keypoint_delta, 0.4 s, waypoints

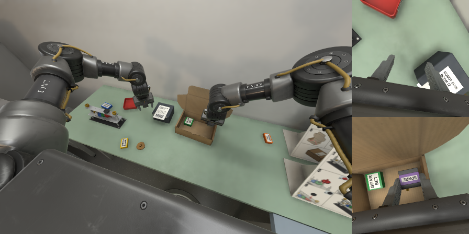R 204 552 407, 17 90 40, 92 0 -39, 39. L -197 563 535, -10 95 28, 94 -1 35, 68. Base. Camera 664, 0 78 63, 100 0 0

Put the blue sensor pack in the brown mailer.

R501500500508500496490500503 L361509549444499520484495457 B500500500
